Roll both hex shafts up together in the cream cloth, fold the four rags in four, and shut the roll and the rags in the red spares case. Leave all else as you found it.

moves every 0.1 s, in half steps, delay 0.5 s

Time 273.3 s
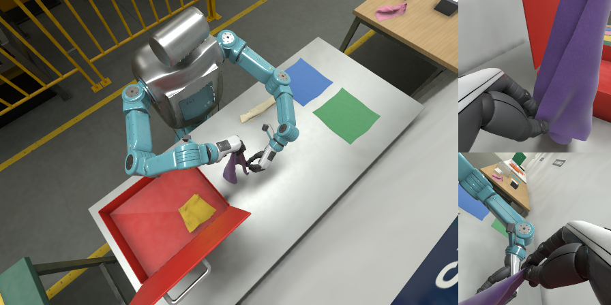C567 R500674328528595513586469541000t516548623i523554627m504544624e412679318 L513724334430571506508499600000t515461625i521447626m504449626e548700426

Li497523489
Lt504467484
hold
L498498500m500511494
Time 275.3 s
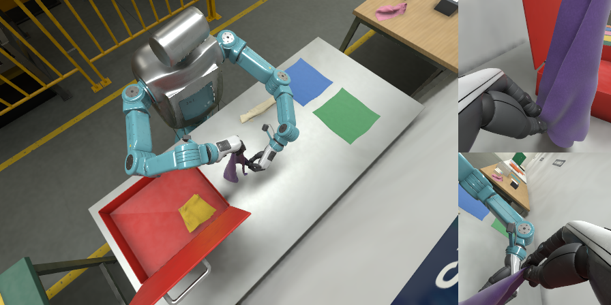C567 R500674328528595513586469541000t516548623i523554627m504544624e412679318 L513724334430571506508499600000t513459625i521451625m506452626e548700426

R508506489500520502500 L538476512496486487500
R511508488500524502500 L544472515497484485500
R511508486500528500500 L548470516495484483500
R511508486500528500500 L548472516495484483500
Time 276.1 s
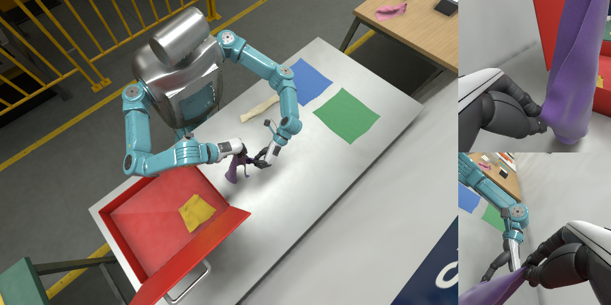C567 R502675326528595509591470529000t516548623i523554627m504544624e411679318 L521720336436576498499501600000t513458625i521451625m506451627e552697432

R513508488500528500500 L542470506498484481500
R513508486498528500500 L534472503500486480500
R513510484500528502500e504488501 L527472497502486480500
R514510482500528502500 L524472494502486480500
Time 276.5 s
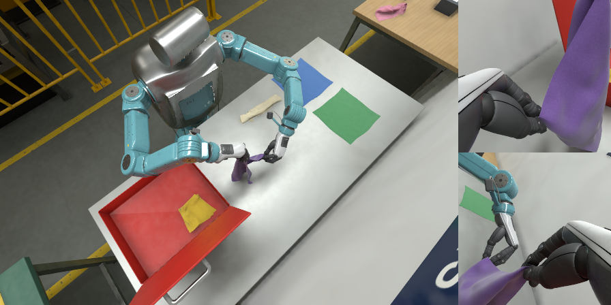C567 R504677323529596503595471510000t516548623i523555627m504544624e409679317 L531714338447584488486505599000t512458625i521452625m506450627e557691439

R516512481500528502500 L524470494502486478500
R516514481500528502500 L522470494502486478500
R518516479500528502500 L522472494502486480500
R518514479498528502500 L522472494500486480500
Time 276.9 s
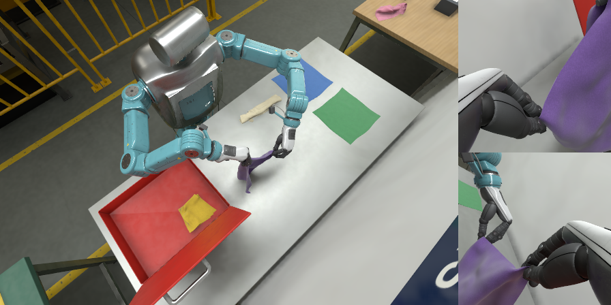C567 R507679319528596497595472490000t516548623i523555627m504543624e409678318 L540708340460590481476509597000t512458625i521452625m506450627e559685443

R518514479497528504500 L524472494500486480500
R518514479498528502500 L524472494502486478500
R518516479500528502500 L522474492502486478500
R518516479500528502500 L522474492502486480500
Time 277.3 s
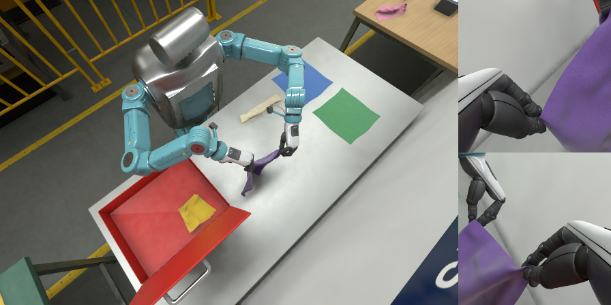C567 R510682315525596492592474471000t516548623i523555627m504543623e412676318 L546702339476595480468512594000t512458625i521452625m506450627e559679441

R518514479500530502500 L524472492502486480500
R518514479498528502500 L522474494502486480500
R513510484498522502500 L515480495501488484500
R508506489500514502500 L511486496500492488500
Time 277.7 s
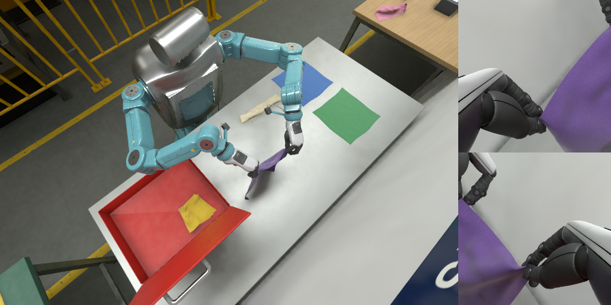C567 R514684311521597486585475454000t516548623i523555627m504543623e417675320 L552696338493597479460517590000t512458625i521452625m506450627e558674439

L507492497
R502502498500502500500
hold
hold
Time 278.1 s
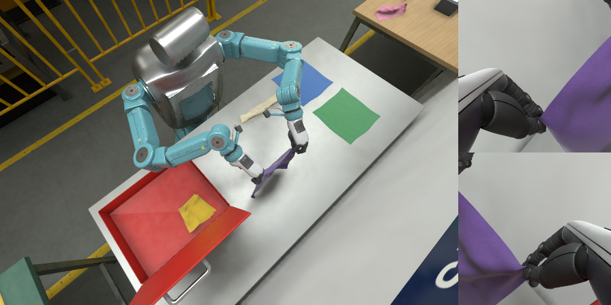C567 R517688306517597482574476437000t516548623i523555627m504543623e423674322 L557691336509598480454522586000t512458625i521452625m506450627e556669436

hold
hold
hold
hold
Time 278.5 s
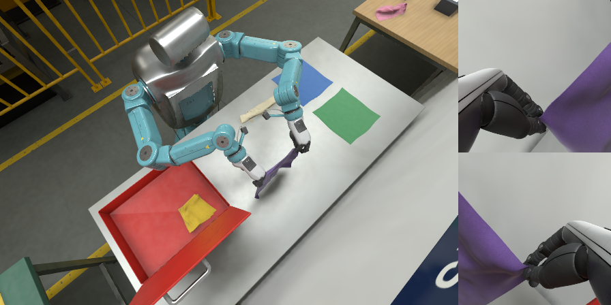C567 R518689305515597481570476433000t516548623i523555627m504543623e426674323 L559689335515597481453524585000t512458625i521452625m506450627e555667435

hold
hold
hold
hold
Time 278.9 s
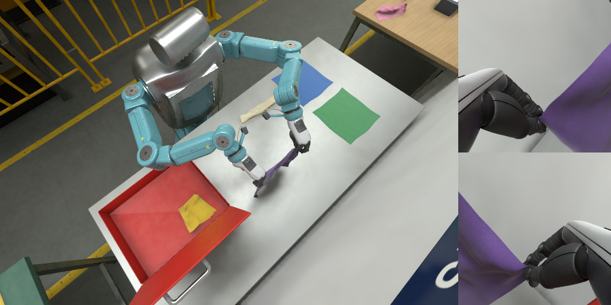C567 R519689305515597481570476433000t516548623i523555627m504543623e426674323 L559689335515597481453524585000t512458625i521452625m506450627e555668435

hold
hold
hold
hold
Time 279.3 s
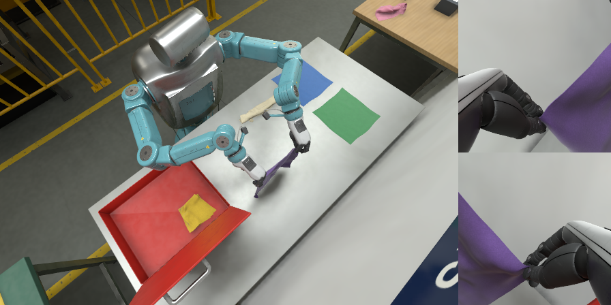C567 R519689305515597481570476433000t516548623i523555627m504543623e426674323 L559689336515597481453524585000t512458625i521452625m506450627e555668435

hold
hold
hold
hold
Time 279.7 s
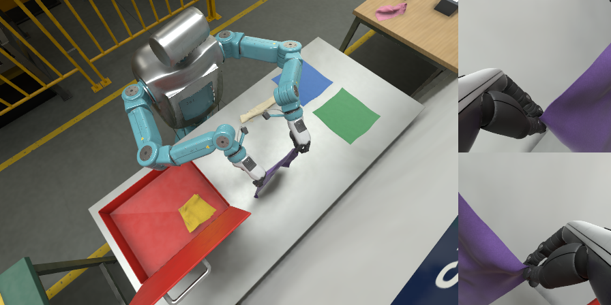C567 R519689305515597481570476433000t516548623i523555627m504543623e426674323 L559689336515597481453524585000t512458625i521452625m506450627e555668435

hold
hold
hold
hold
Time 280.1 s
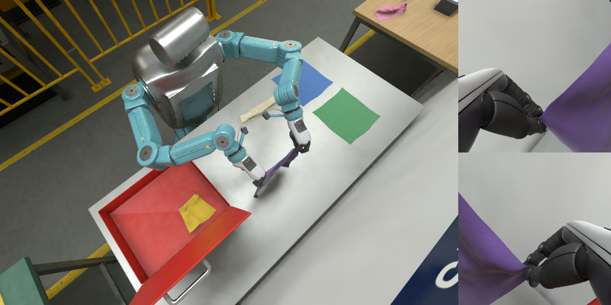C567 R519689305515597481570476433000t516548623i523555627m504543623e426674323 L559689336515597481453524585000t512458625i521452625m506450627e555668435

hold
hold
hold
hold
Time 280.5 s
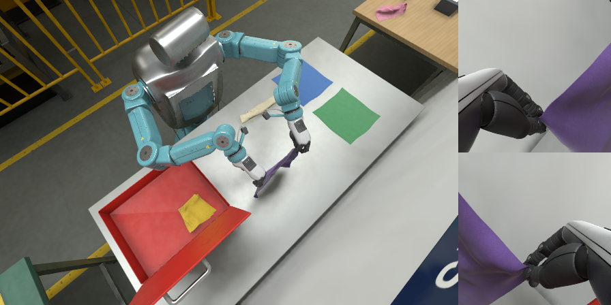C567 R519689305515597481570476433000t516548623i523555627m504543623e426674323 L559689336515597481453524585000t512458625i521452625m506450627e555668435

hold
hold
hold
hold
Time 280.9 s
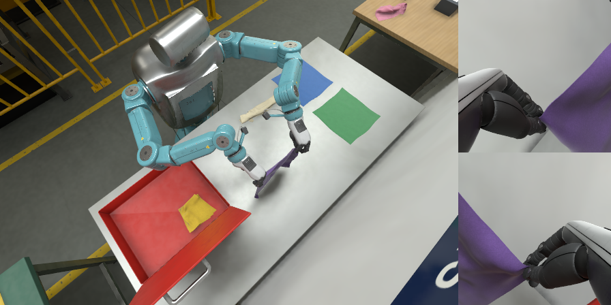C567 R519689305515597481570476433000t516548623i523555627m504543623e426674323 L559689336515597481453524585000t512458625i521452625m506450627e555668435

hold
R492506509 L492506511502500500500e502492509
R484514519502502502500 L486514520504500503500
R476520528504502503500 L478520530504500503500
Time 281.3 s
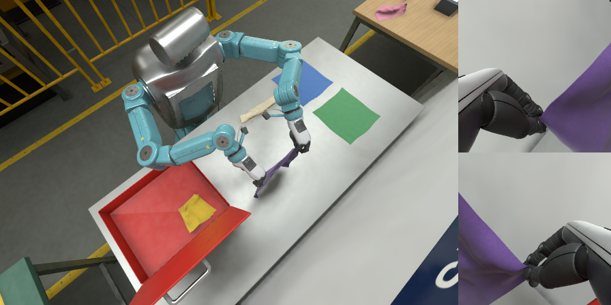C567 R519689305515597481570476433000t516548623i523555627m504543623e426674323 L559689336515597481453524585000t512458625i521452625m506450627e555668435

R473526533505500505500 L473526533505500503500
R473530535507500505500e481508492 L473530535505500505500
R475532536507500505500 L473532535507500505500
R473532533507502505500 L475532536507500505500
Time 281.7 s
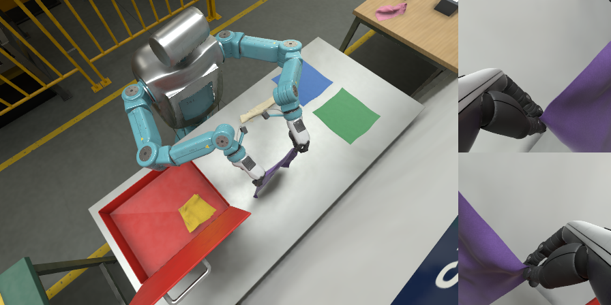C567 R518690306515597481570476433000t516548623i523555627m504543623e425674323 L558690337515597482453523585000t512458625i521452625m506450627e555667435

R473534533505500505500 L475532534507500505500
R473534533505500505500 L475534534507500505500
R475534534507500505500 L475536532505500503500
R477538532507500505500 L475538532505498503500
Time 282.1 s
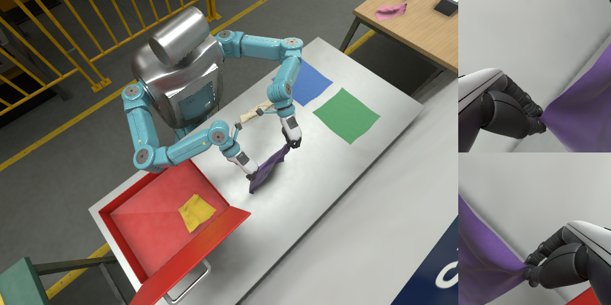C567 R512695313512598485570481432000t516548623i523555627m504543623e422677321 L552695344512598484452519586000t512458625i521452625m506450627e557669440

R478540528507500505500 L476540530507498505500
R478540528 L478540528507500505500
R478538530505502503500 L478538528507500504500e506508513
R478540530507500505500e490514498 L478538530507500505500e506508513
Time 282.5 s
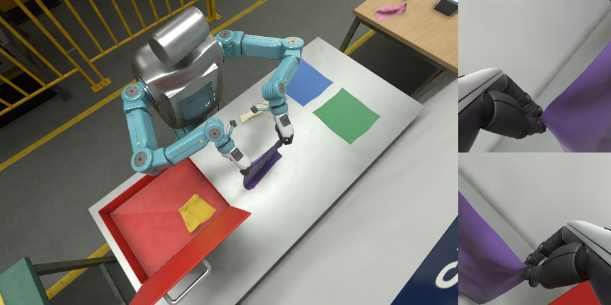C567 R506702320509599488571486431000t516548623i523555627m504543624e418680320 L547702351508599489451514586000t512458625i521452625m506450627e559671444

R476540528507500505500 L478538530507500505500e505512515
R478540528507500505500 L476540528507500505500e504516511
R478542530509500508500 L478540528507500505500e502516509
R478540528509500508500 L478542528509500506500e504516511
